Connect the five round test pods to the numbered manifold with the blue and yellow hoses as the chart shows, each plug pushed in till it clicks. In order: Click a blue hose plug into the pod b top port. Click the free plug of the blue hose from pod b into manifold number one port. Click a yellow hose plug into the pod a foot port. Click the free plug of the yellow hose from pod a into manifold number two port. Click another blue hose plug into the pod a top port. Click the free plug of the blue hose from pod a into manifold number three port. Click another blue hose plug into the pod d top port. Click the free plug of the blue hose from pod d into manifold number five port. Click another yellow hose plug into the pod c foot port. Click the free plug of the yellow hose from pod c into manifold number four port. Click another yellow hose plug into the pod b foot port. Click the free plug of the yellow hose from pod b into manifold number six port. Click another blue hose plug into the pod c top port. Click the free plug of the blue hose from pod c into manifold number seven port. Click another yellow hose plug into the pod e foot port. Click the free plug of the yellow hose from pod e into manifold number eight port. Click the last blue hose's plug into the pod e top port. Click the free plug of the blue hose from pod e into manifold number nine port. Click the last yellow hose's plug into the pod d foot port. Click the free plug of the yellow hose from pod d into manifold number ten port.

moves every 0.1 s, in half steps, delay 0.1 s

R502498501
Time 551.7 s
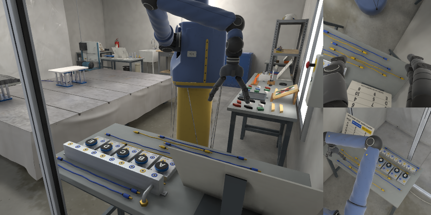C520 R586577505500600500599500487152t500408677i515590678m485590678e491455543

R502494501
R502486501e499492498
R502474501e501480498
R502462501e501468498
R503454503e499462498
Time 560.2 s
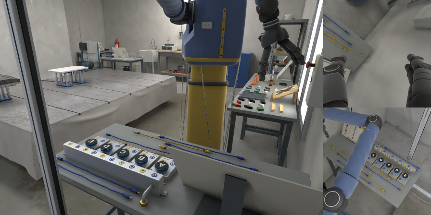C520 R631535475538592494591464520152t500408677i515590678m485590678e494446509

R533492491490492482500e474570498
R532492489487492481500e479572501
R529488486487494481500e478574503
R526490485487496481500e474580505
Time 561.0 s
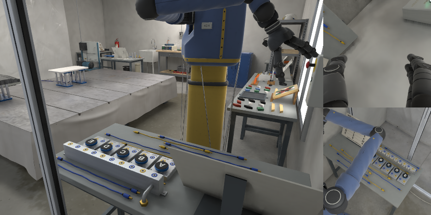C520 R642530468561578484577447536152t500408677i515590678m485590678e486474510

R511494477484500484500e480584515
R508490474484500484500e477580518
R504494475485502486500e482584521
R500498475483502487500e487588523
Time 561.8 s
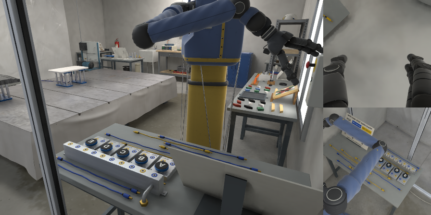C520 R643529457573560468568444548152t500408677i515590678m485590678e481507518

R490512478481506494500e495586535
R486516477482506496500e494588538
R482518479484508495500e495584540
R478518478484510497500e497580541
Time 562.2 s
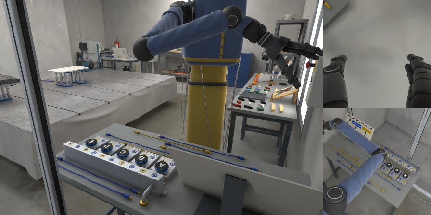C520 R640532452574553458567447552152t500408677i515590678m485590678e481523525

R474518479483510499500e500582544
R474518479484510501500e503582546
R473516482484512501500e506580549
R471510484484512501500e510576549
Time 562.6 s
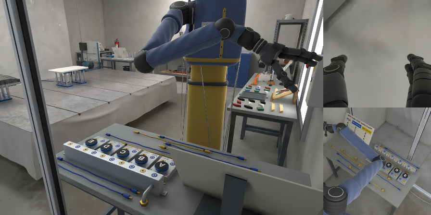C520 R634535446571547448570453553152t500408677i515590678m485590678e481539534

R471506484484512503500e515578550
R470500485484512503500e522576547
R470492487484512503500e527574548
R466486488483512506500e534574550
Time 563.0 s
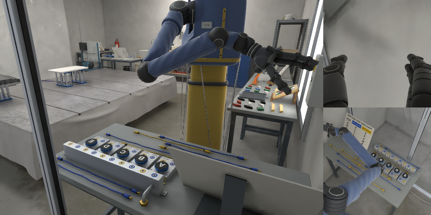C520 R627536442566543438575460552152t500408677i515590678m485590678e485554544

R465480489484512508500e540570550
R458480489485512507500e545568550
R453480491485512507500e547568552
R446486491486514509500e548566553
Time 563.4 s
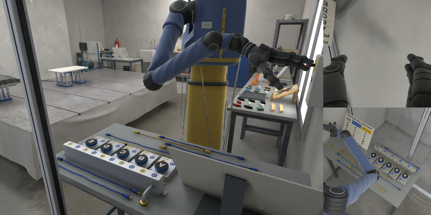C520 R618533439559539429581469550152t500408677i515590678m485590678e494568554

R438490492489516510500e550562555
R430498494491516511500e548558555
R425506498494516513500e549556557
R420514500496518512500e550554561
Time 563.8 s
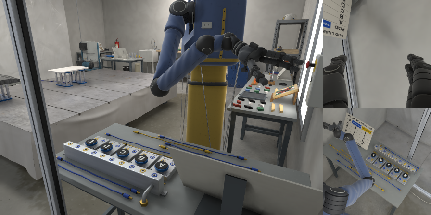C520 R604532437549537421587479544152t500408677i515590678m485590678e504580565

R417520503498518513500e550550561
R411528507501518515500e546544560
R406536511503518516500e546542560
R400542515505518515500e544538561
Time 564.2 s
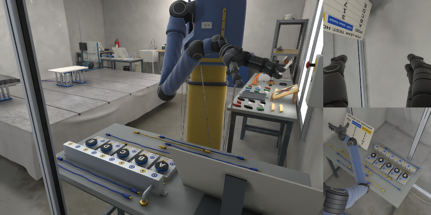C520 R585538437536541416593488534152t500408677i515590678m485590678e514590578

R388548519508520516500e542536562
R372552522510522516500e536532562
R354558524512524517500e531528559
R338558526514526516500e519522550
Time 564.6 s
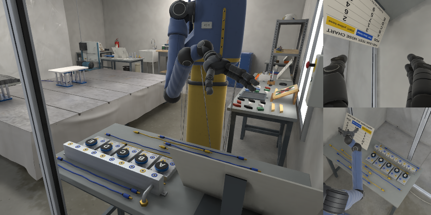C520 R559549441520549415598497522152t500408677i515590678m485590678e524597591

R332552528515528514500e505514540
R328546529516530509500e489508529
R324540530515530508500e476506523
R326534534515530508500e464504519
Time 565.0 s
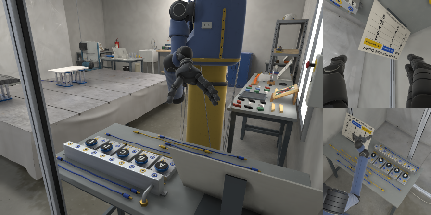C520 R523561447501559419600503504152t500408677i515590678m485590678e529600598

R335532541515528506500e459502516
R341530548514528504500e453502518
R349530553514528504500e450502519
R359530558513526502500e453504518
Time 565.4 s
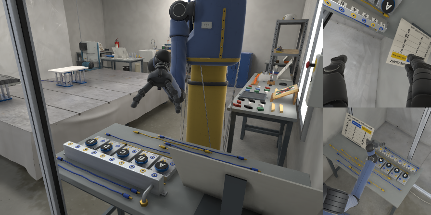C520 R488570455486567427599506486152t500408677i515590678m485590678e529601601

R367528562513524502500e454504520
R378526565513522502500e458502520
R390528569515520501500
R397528571513520500500
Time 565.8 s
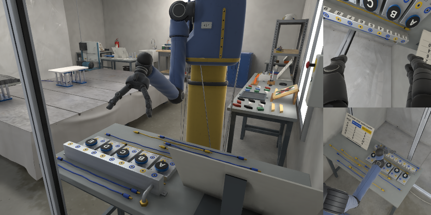C520 R460578469475573437596508472152t500408677i515590678m485590678e526601603

R407526569512518498500
R412526570512518498500e467504522
R423524566512516498500
R431522566510514499500
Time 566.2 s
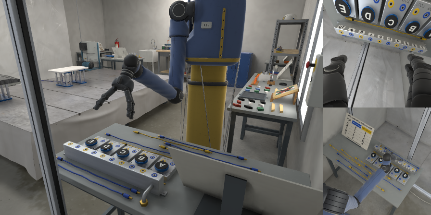C520 R441585483470579446592509462152t500408677i515590678m485590678e525602605

R439518563508512499500
R446518558508512499500
R453518554509512497500
R459516552508510497500e480502515
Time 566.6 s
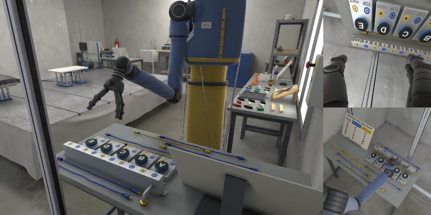C520 R428590496467583454589510455152t500408677i515590678m485590678e523602607

R465514548508508497500e484502516
R471512544506508498500
R477510537506506498500
R481508532504506499500
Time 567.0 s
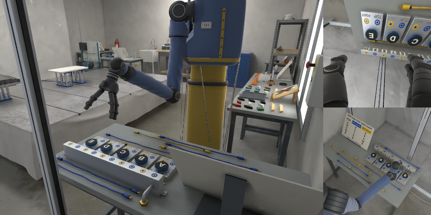C520 R420594505467585459587510451152t500408677i515590678m485590678e522603609

R486504526504504499500
R490504520
R494502515502502499500
R499500509
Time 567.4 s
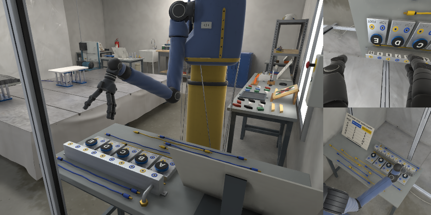C520 R417596510467586462586510449152t500408677i515590678m485590678e522603609

hold
hold
R501496502
hold
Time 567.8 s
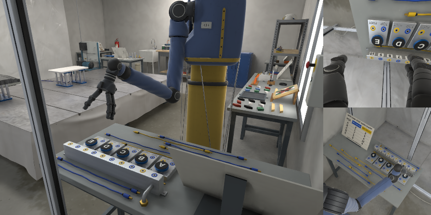C520 R417596511467587462585510449152t500408677i515590678m485590678e522603610

hold
R505492502
hold
hold
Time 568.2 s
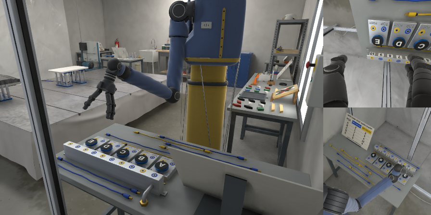C520 R417595511467587462585510449152t500408677i515590678m485590678e522603610

hold
R499494490507500496500
R494492475514500491500
R486498454518498485500
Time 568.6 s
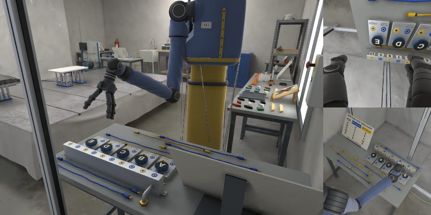C520 R416595510469588465586510449152t500408677i515590678m485590678e518601606

R482510441522498478500
R480520429518496473500
R479530425513496470500
R481542426510496467500
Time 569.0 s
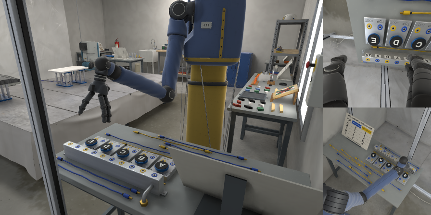C520 R412599497484596477588503452152t500408677i515590678m485590678e509592585

R482548434511498469500
R485552448514500472500
R488552466518500477500
R494540483513500487500
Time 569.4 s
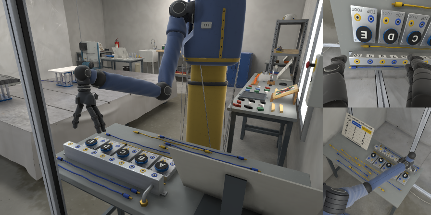C520 R409610484507599487587488452152t500408677i515590678m485590678e500582570

R500524494
R503510501
hold
hold
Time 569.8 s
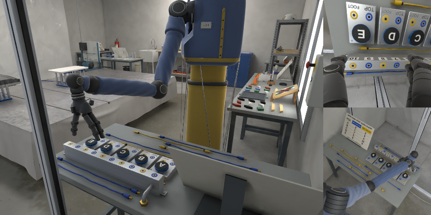C520 R408616483510599491587486452152t500408677i515590678m485590678e498582570

hold
R503498501
hold
hold
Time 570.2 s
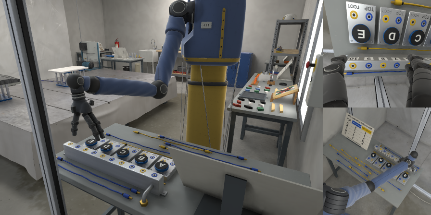C520 R408616482510599490587487452152t500408677i515590678m485590678e498582571

R504496501
hold
hold
hold
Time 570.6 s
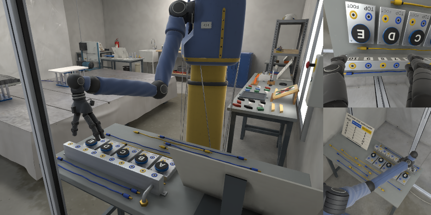C520 R408616482510599490587487452152t500408677i515590678m485590678e498582571

R524500496494500487500
R547502488486500477500
R561504481484500472500
R561502481484498472500
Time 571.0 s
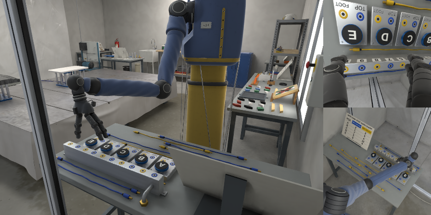C520 R416617480523596483584471453152t500408677i515590678m485590678e507579563

R559504482483498470500
R554508484485498474500
R537526490490500482500
R516544497498500494500
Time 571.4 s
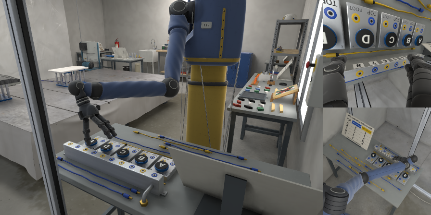C520 R426620476540587473577452459152t500408677i515590678m485590678e516574553

R503552503
R499544504
R497530503
R494516502
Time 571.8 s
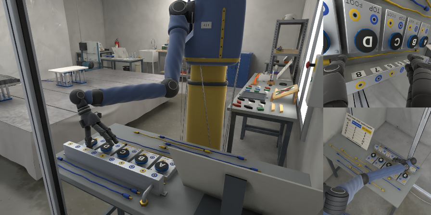C520 R426630477541587474577452458152t500408677i515590678m485590678e514576556

R485506499
R473500496
R465496497
R463496504
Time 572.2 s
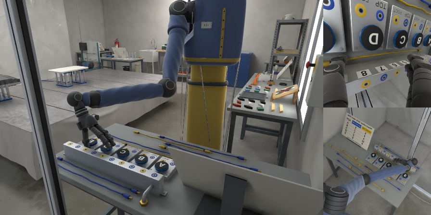C520 R421631476541588474577452458152t500408677i515590678m485590678e508575556

R458496514
R457496523
R457494527
R457494529
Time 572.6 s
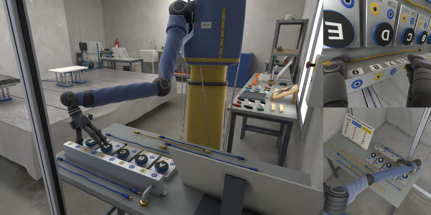C520 R412631479541588474577452458152t500408677i515590678m485590678e501573557

R457496527
R455496528
R455496524
R453494522
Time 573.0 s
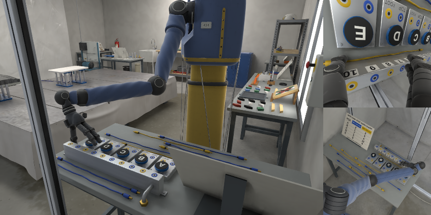C520 R402631485541588474577452458152t500408677i515590678m485590678e493572559

R460496518
R465494516
R484482510
R495468504
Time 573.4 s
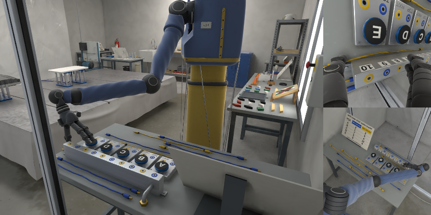C520 R395631488541587474577452458152t500408677i515590678m485590678e486570559

R489462491
R470464479
R455484467
R452506459
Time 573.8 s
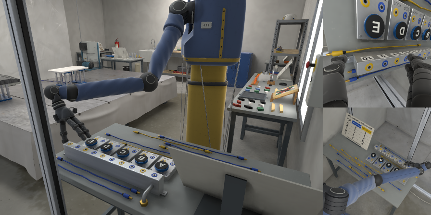C520 R389625483541588474577452458152t500408677i515590678m485590678e479565558

R468526473
R492532494
R515522520
R527506537
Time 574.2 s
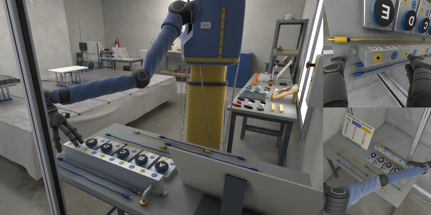C520 R385631481541588474577452458152t500408677i515590678m485590678e474563560

R530498545
R528498545
R522498539
R520498533
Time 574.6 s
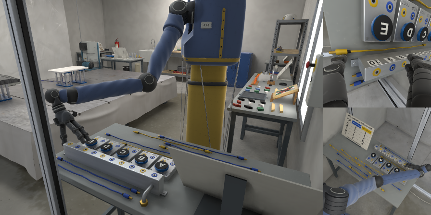C520 R391631490540588473577452458152t500408677i515590678m485590678e483569561

R512498523
R508494510
R501478497
R496464489
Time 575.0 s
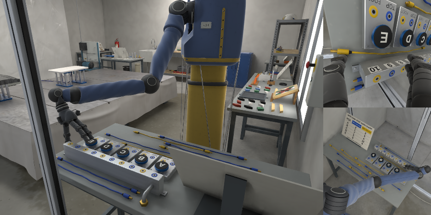C520 R392630492540588474577452458152t500408677i515590678m485590678e485570561

R497468491
hold
hold
hold
R501488502498502505500t500508500i500492500m500492500
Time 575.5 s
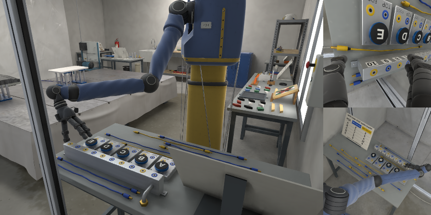C520 R391627491540588474577452458152t500408677i515590678m485590678e485569559

R501480502498502511500t500512500i500488500m500488500
R501470502498502518500t500511500i500489500m500489500
R497466503499504522500t500509499i500490499m500490499
R491464503497506522500t500507500i500489500m500489500
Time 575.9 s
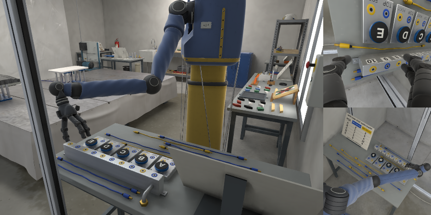C520 R390622491530591472581460457133t500421677i515577678m485577678e490572560

R489466504497504522500t500506500i500489500m500489500
R484466501497504522500t500506500i500488500m500488500
R480464498500504523500t500507500i500489500m500489500
R477464487501504523500t500507500i500489500m500489500
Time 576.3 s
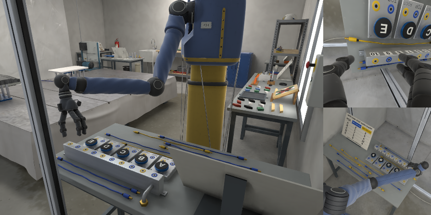C520 R386616491514594470585474455110t500430677i515562678m485562678e493576565

R475462477501504523500t500508500i500488500m500488500
R474460467505504520500t500508500i500488500m500488500
R478460459508504516500t500509499i500488496m500488496
R473460452511502515500t500509499i500488490m500488490
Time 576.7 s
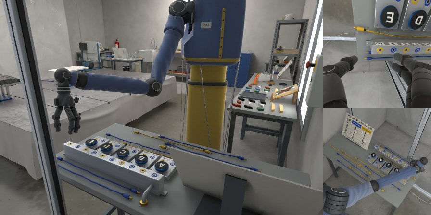C520 R380608484499597474587488452086t500439677i515548678m485548678e486577570

R474470450513502513500t500510500i500491490m500491490
R472484448517502511500t500509500i500495492m500495492
R473502450518502511500t500512493i500498495m500498495
R478518459517502511500t500512488
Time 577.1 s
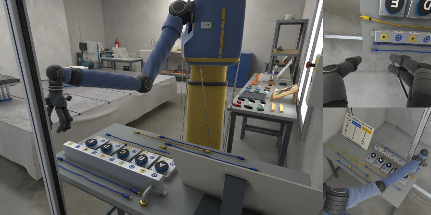C520 R374606473490599487586502450064t500452675i515538666m485538666e470570572

R486532471517500511500t500509495i500498498m500498498
R494540483517500511500t500507503i500494498m500494498
R497542491515502514500t500499500i500501500m500501500
R501542496513502513500t500502496i500500501m500500501
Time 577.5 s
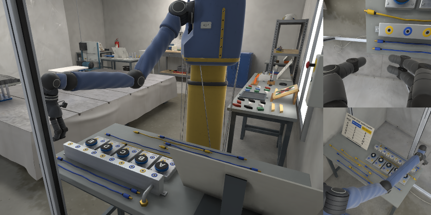C520 R371615468482598500585516450051t500462671i515535664m485535664e461564573

R501536497510502511500t500504495i500498500m500498500
R502524499506500506500t500500495i500501500m500501500
R503514501i500502500m500502500
R501504504
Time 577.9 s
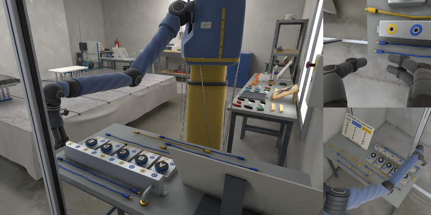C520 R371621468476597506584523451051t500462664i515536665m485536665e458563574

hold
hold
hold
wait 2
R498514501
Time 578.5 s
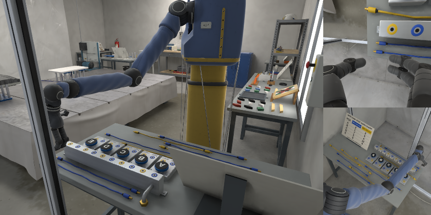C520 R371622468477597506584523451054t500461663i515538665m485538665e458563574

R493534498502500499500
R489544498503500497500
R489542499e490474476
R494548502e495482480
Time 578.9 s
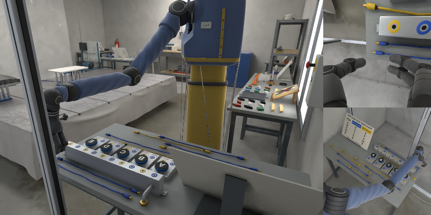C520 R369629468478597507584523451054t500461663i515538665m485538665e456559571

R499550504
R498544507
R498538507
R498526505
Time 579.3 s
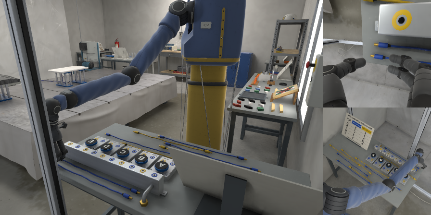C520 R367640468478597507584522451054t500461663i515538665m485538665e456558570

R496516506
R489506510
R480500515
R475496519500500500500
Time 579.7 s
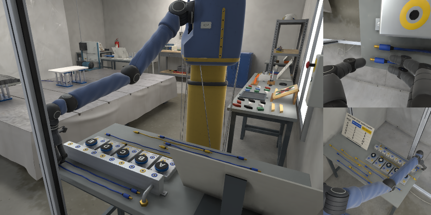C520 R365644469478597507584523451054t500461663i515538665m485538665e454557570

R473494520
R473494520
R473494520
R474496522
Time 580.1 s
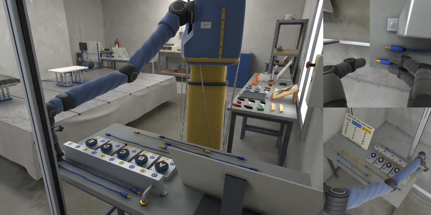C520 R359644473478597508584522451054t500461663i515538665m485538665e451555571

R475492519
R489486512
R505476503
R514462497
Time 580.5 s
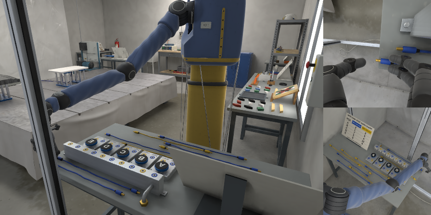C520 R354643475478597507584522451054t500461663i515538665m485538665e449554572

R513450495
R509462497
R504482501
hold
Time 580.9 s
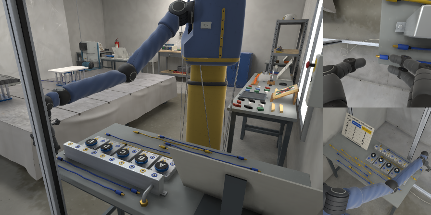C520 R356636475478597507584523451054t500461663i515538665m485538665e450556573

hold
R504480501t500502497i500496495m500496495
R508466499498502501500t500512495i500488495m500488495
R509458501494512500500
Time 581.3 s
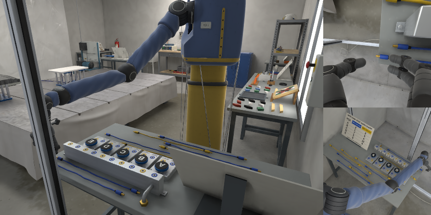C520 R356634474478597507584523451050t500462662i515535663m485535663e450556574

R509462501489522498500i500490499m500490499
R507466502484532497500
R506472500482536496500i500496500m500496500
R506478500484536495500t500504500i500500499m500500499
